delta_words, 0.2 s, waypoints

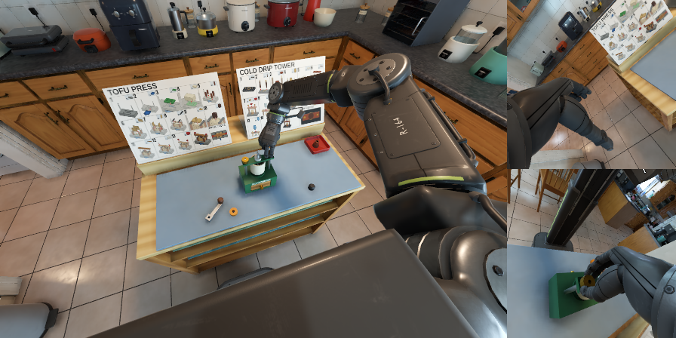R 67 495 430, 0 100 0, -40 0 -92, 17, tips 12 23 104, 20 52 105, 5 54 105, -9 36 47, -18 35 43. L -546 279 44, 0 100 0, 29 0 -96, 81, tips 13 10 103, 18 -89 104, 3 -89 105, -11 -90 102, -24 -88 86. Base. Head -17 54. Camera 1465, 0 81 58, 100 0 0

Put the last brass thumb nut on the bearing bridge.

R cw 48 close 14t502515495i499493498m500493497r501499500l501499501 L right 0 tipaway 0 B500500500 E501500
